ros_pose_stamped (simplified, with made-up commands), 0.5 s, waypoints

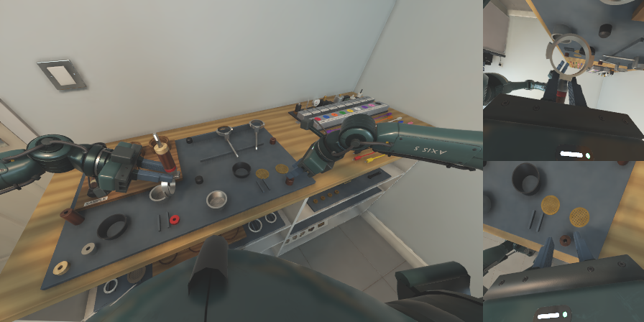R 430 -225 76, 33 34 -88, 71 -70 0, 39. L 401 132 151, 0 -90 -43, 100 0 1, 20. Base. Camera 110 -12 456, 71 -10 -70, -14 -99 0
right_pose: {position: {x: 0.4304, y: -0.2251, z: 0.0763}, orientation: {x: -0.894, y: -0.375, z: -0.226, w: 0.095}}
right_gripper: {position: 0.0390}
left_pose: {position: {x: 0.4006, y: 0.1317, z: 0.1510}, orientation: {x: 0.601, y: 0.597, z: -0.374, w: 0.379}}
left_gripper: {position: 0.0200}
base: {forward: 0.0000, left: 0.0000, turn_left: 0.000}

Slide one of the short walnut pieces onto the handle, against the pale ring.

right_pose: {position: {x: 0.4319, y: -0.2236, z: 0.0347}, orientation: {x: -0.894, y: -0.375, z: -0.225, w: 0.095}}
left_pose: {position: {x: 0.4005, y: 0.1317, z: 0.1516}, orientation: {x: 0.600, y: 0.596, z: -0.374, w: 0.380}}
left_gripper: {position: 0.0000}
base: {forward: -0.0001, left: 0.0001, turn_left: 0.000}
